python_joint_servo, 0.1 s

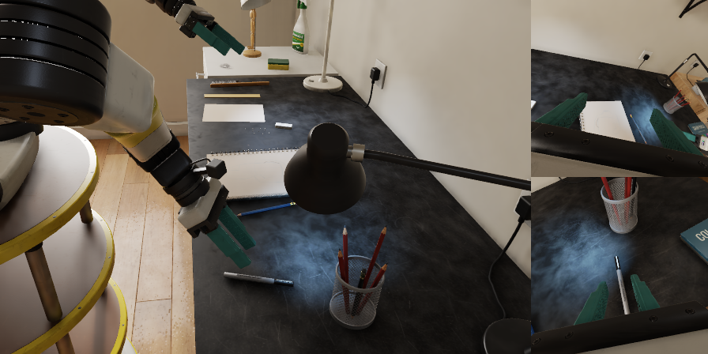R joints 41 59 51 138 46 -69 126, 568 -174 73, 58 -20 -79, -31 -95 1, 41. L joints 33 18 -7 120 80 53 60, 594 316 308, 72 -47 -50, -41 -88 24, 110. Camera 486 -770 613, 16 83 -53, 99 -17 4
right.servo_j([0.718, 1.028, 0.888, 2.400, 0.794, -1.200, 2.205])
right.gripper.move(0.041)
left.servo_j([0.582, 0.311, -0.130, 2.096, 1.394, 0.928, 1.039])
left.gripper.move(0.110)

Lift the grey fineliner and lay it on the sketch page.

right.servo_j([0.715, 1.046, 0.873, 2.387, 0.777, -1.200, 2.204])
right.gripper.move(0.034)
